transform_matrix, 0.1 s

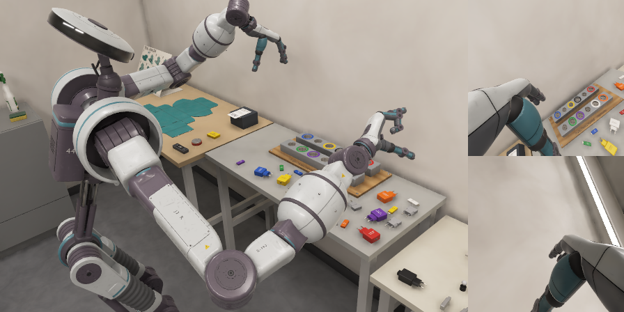R 802 -546 418, 91 -30 -28, 41 63 66, 85, tips 21 -14 152, 22 129 153, 9 55 93. L 762 93 498, 0 -1 -100, -100 0 0, 119, tips 22 14 152, 30 -130 154, 6 -130 154. Base. Camera -148 -1252 1008, 40 77 -50, 86 -51 -9
right matrix: 0.026 0.409 0.912 0.802 0.715 0.629 -0.303 -0.546 -0.698 0.660 -0.276 0.418; gripper: 0.085; thumb: 0.021 -0.014 0.152; index: 0.022 0.129 0.153; middle: 0.009 0.055 0.093
left matrix: -0.001 -1.000 0.000 0.762 -1.000 0.001 -0.005 0.093 0.005 0.000 -1.000 0.498; gripper: 0.119; thumb: 0.022 0.014 0.152; index: 0.030 -0.130 0.154; middle: 0.006 -0.130 0.154
base: 0.000 0.000 0.000

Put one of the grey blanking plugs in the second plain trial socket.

right matrix: -0.054 0.605 0.794 0.792 0.945 0.288 -0.155 -0.563 -0.322 0.742 -0.588 0.348; gripper: 0.086; index: 0.022 0.130 0.153
